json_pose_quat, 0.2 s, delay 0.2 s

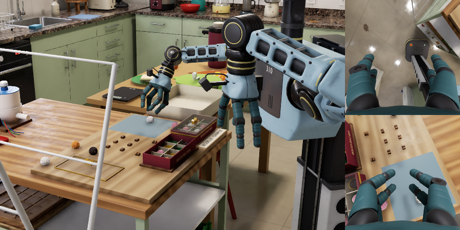R 347 -532 107, 48 31 -82, 53 -85 -1, 28, tips 18 -22 131, 19 22 131, -19 22 131, -19 -23 131. L 301 278 313, 0 0 -100, 0 -100 0, 112, tips 19 66 131, 19 -66 131, -19 -66 131, -19 66 131. Base. Camera 676 1239 708, -22 -92 -33, -97 23 0
{"right": {"position": [0.347, -0.532, 0.107], "rotation": [0.086, -0.916, -0.263, -0.289], "gripper": 0.028, "thumb": [0.018, -0.022, 0.131], "index": [0.019, 0.022, 0.131], "middle": [-0.019, 0.022, 0.131], "ring": [-0.019, -0.023, 0.131]}, "left": {"position": [0.301, 0.278, 0.313], "rotation": [0.001, 1.000, 0.000, -0.001], "gripper": 0.112, "thumb": [0.019, 0.066, 0.131], "index": [0.019, -0.066, 0.131], "middle": [-0.019, -0.066, 0.131], "ring": [-0.019, 0.066, 0.131]}, "base": [0.000, 0.000, 0.000]}

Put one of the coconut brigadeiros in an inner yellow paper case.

{"right": {"position": [0.344, -0.602, 0.088], "rotation": [0.051, -0.940, -0.164, -0.295], "middle": [-0.019, 0.023, 0.131]}, "left": {"position": [0.302, 0.278, 0.313]}}
